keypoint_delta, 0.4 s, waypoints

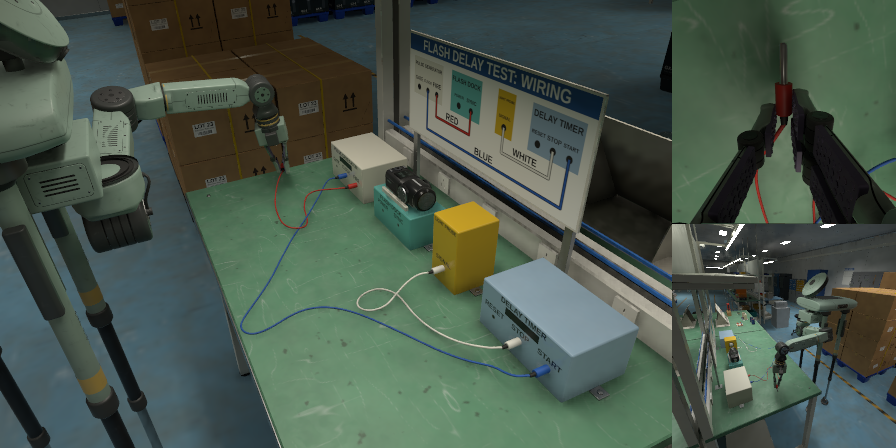R -204 651 1376, 11 98 14, 99 -13 9, 12. Base. Camera 720, -4 53 85, 100 7 0

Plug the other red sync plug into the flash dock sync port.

R502475415598475527569466513 B500500500
